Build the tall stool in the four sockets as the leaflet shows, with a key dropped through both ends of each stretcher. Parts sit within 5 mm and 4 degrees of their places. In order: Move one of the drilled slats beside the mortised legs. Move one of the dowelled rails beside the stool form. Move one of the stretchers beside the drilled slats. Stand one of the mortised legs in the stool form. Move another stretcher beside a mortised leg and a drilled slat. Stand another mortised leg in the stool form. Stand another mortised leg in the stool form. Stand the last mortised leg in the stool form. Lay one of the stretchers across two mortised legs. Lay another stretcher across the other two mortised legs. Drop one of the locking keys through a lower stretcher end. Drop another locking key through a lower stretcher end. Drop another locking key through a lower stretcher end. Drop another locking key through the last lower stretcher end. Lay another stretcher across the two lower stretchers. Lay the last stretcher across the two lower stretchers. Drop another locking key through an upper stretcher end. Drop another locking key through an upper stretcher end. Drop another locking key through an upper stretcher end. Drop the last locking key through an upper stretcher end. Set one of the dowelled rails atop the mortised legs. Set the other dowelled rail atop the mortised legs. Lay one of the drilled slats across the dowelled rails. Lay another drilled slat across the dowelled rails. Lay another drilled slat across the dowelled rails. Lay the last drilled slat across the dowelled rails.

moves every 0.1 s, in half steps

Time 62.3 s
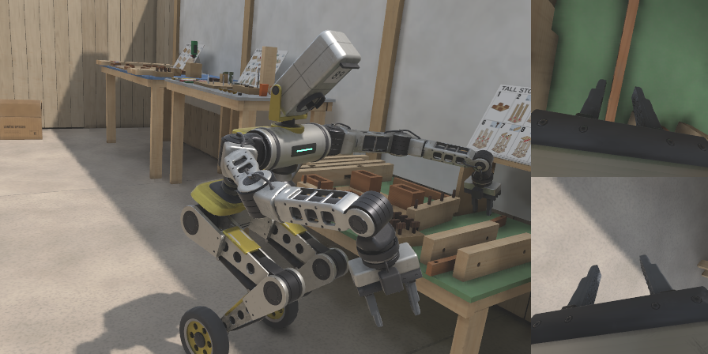C515 R578611436539591512592460505059e512574485 L716627654531591528567500425040e635572670

hold
hold
hold
L509530510
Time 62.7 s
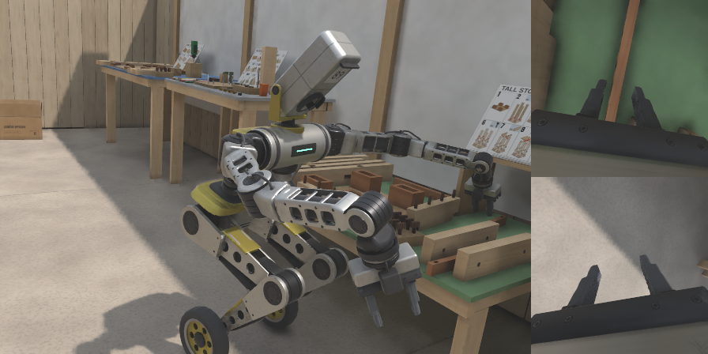C515 R578611436539591512592460505059e512574485 L717628654532591528567500425040e635573670

L519558518
L523570519
L523562517
L518552514
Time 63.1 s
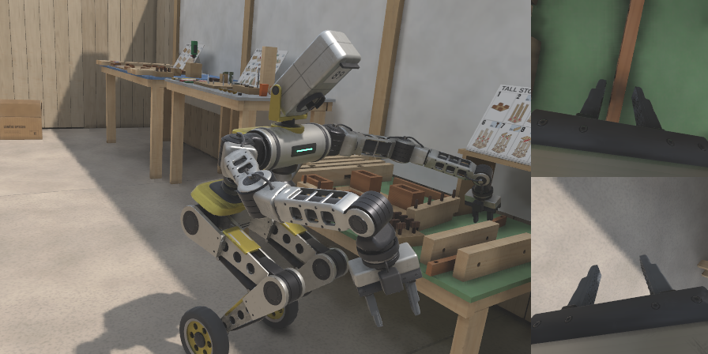C515 R578611436539591512592460505059e512574485 L721641658532591528567500426040e636578664

L513538511
L508524506
L505516505
L503510503
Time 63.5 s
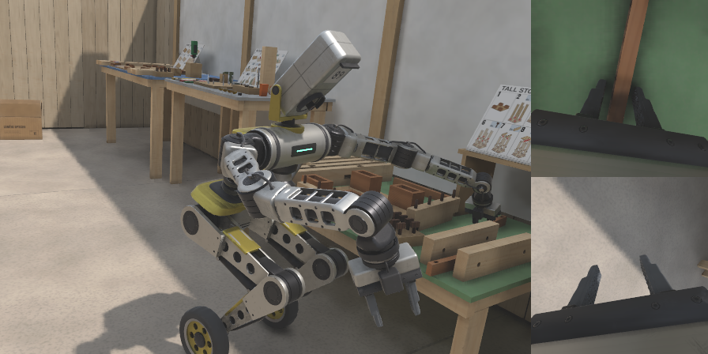C515 R578611436539591512592460505059e512574485 L723647660532591528567500425040e637581660

hold
hold
hold
L500498500500500500460
hold
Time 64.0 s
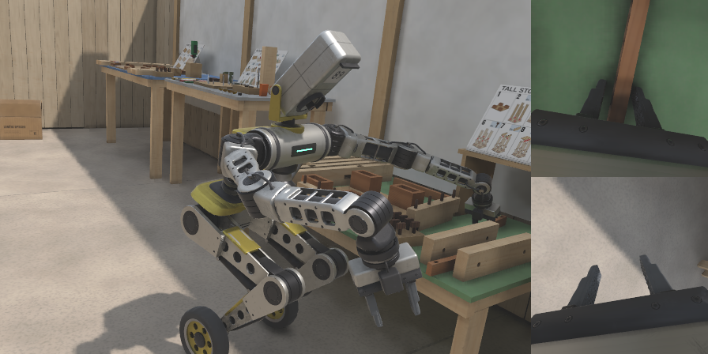C515 R578611436539591512592460505059e512574485 L723647660532591528567500425035e637581660

hold
hold
L500494500
L500482500
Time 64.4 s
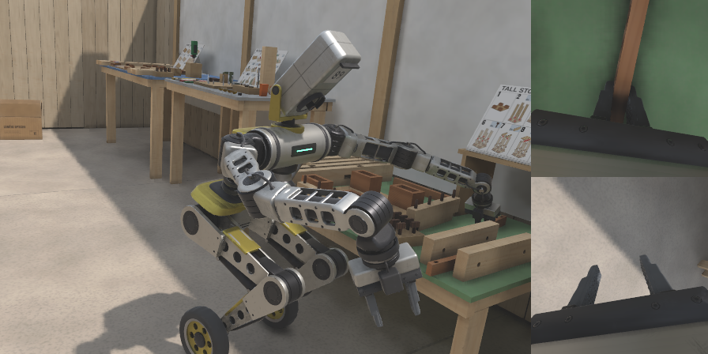C515 R578611436539591512592460505059e512574485 L723647660532591528567500425018e637581660

L500470500
L500462500
L500468500
L500484500
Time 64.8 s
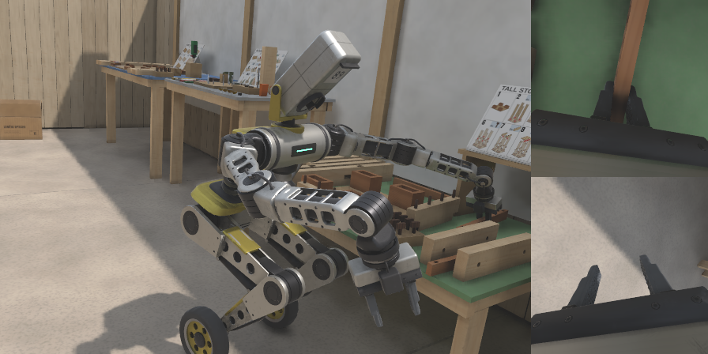C515 R578611436539591512592460505059e512574485 L723640660532591528567500425018e637578662

L500496500
hold
hold
L494492500495500497500
L485486500490500494500e487482547
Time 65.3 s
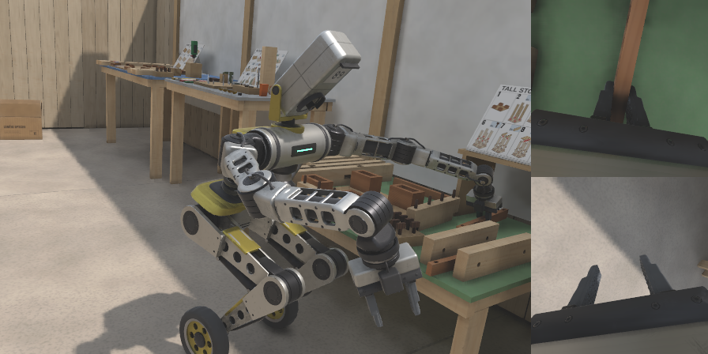C515 R578612436539591512592460505059e512574485 L723639660533591527567498425018e636577664

L478478501483498490500
L472474497474498488500
L474470494468500487500
L477470491468500487500
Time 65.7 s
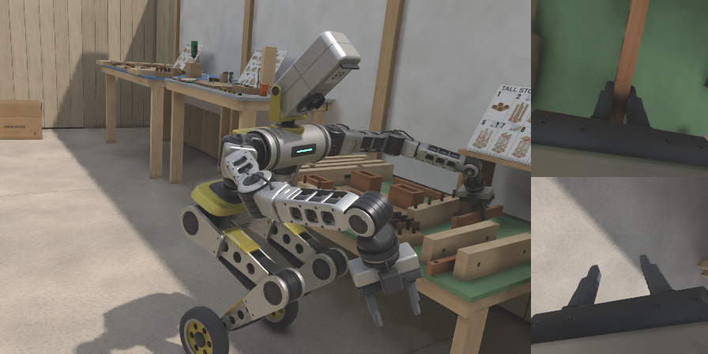C515 R578611436539591512592460505059e512574485 L718634660540591512566480428018e629573680

L480470486468500487500
L480472484468502489500
L481470482468504489500
L484468479468504489500
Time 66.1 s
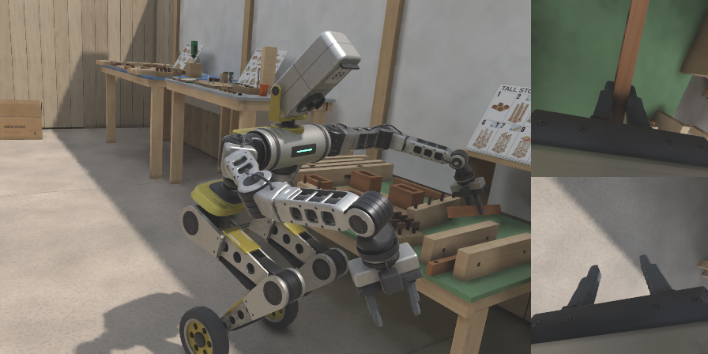C515 R578611436539591512592460505059e512574485 L713628657548587490563458434018e621570690

L486466477468506489500
L485466473468508489500
L486464468470510489500
L487462464470510489500
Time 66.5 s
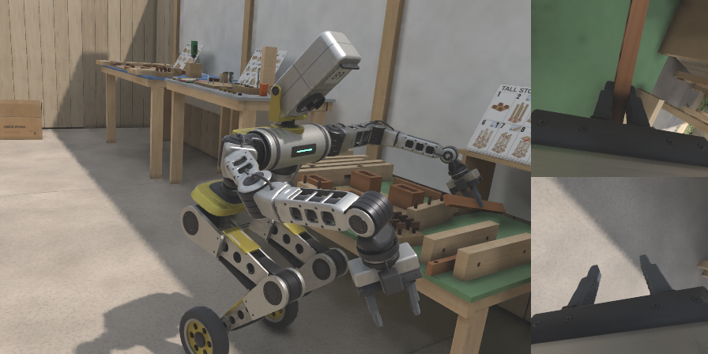C515 R578611436539591512592460505059e512574485 L710621651554578468555439443018e615568696

L487458458470512489500
L488454453472514486500
L489452449474518486500
L490450445476520487500
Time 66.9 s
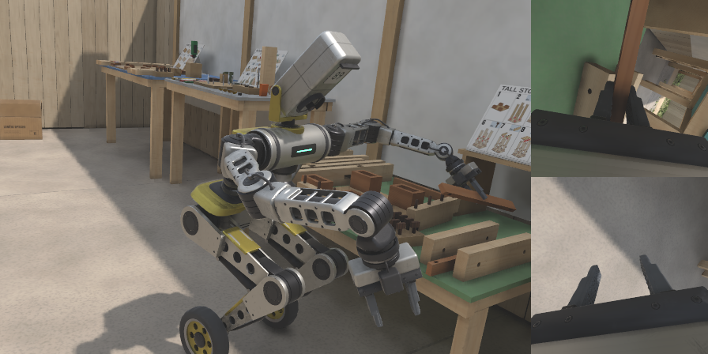C515 R578611436539591512592460505059e512574485 L708611641556564447543423452018e612567699

L491446438478520487500
L490446435480522486500
L492454442486520487500
L495466454491516490500
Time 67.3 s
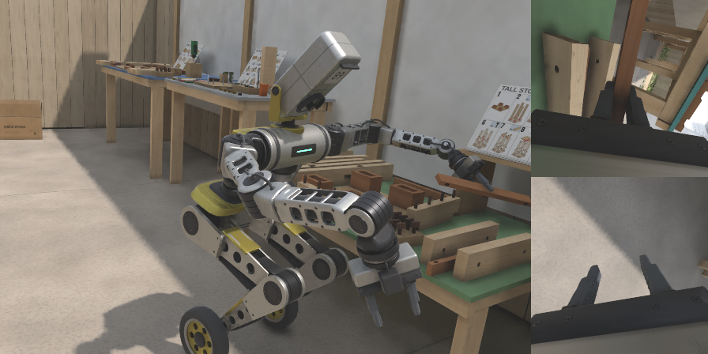C515 R578611436539591512592460505059e512574485 L706601628552551431528414458018e613568698

L498480474495508495500
L500492492498502499500
hold
hold
B499500499
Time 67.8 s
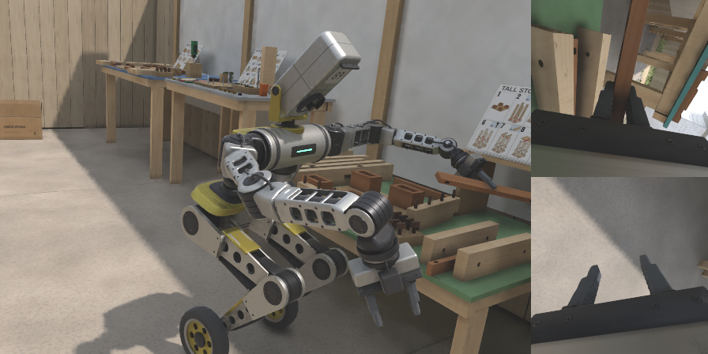C515 R578611436539591512592460505059e512574485 L706598624551548428524412459018e614568697

B495500497
B488500494
B479500490
B469501485
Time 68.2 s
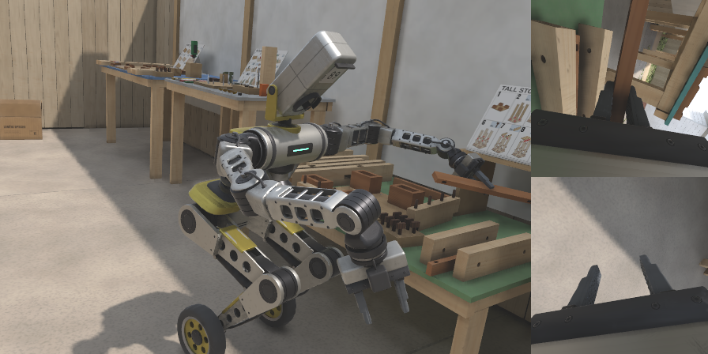C515 R571612438539591511592461504059e506574488 L702598624549548427524412459018e612568699

B461501480
B454501476
R498500499 L500500498 B448501473
B442501471
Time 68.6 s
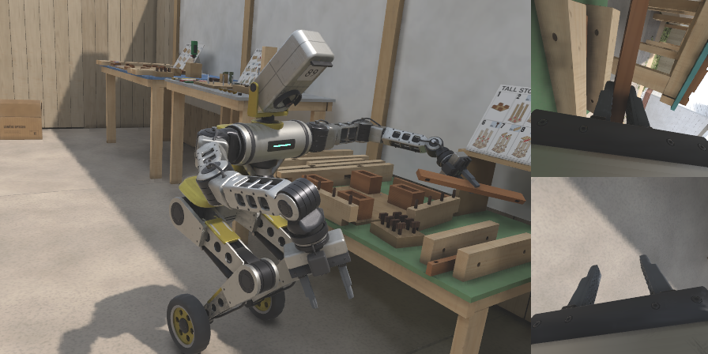C515 R546612448540591509592460497059e484574503 L689598625544548424521412457018e604568706

B438502468
B434502466
B431502465
B430502464
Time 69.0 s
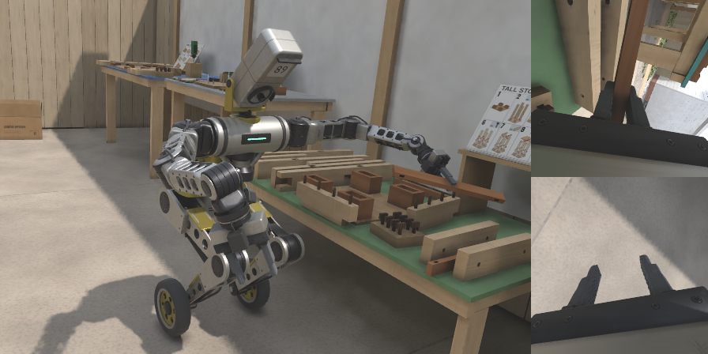C515 R509612466540591505591460488059e454574527 L670598627536548420516412455018e594568716

B430503464
B431503464
B433502466
B436502467
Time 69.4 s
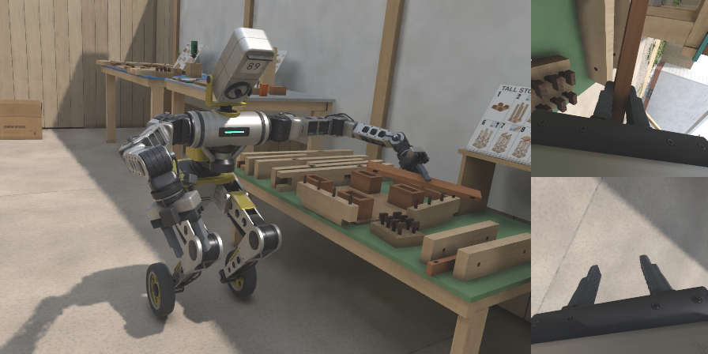C515 R473611490541591500589460478059e424574555 L650598632528548417512412454018e584568729

B440502469
B446501472
B452501476
B459501479
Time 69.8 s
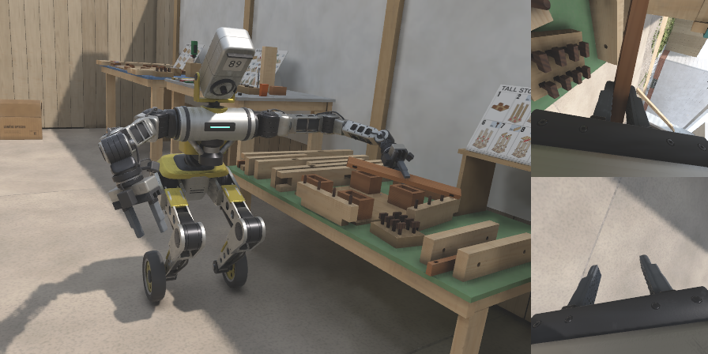C515 R446612511541591497587460471059e403574580 L635598638521548415508412453018e577568740

B467501483
R502500500 L500500502 B475500487
B484500492
B493500496
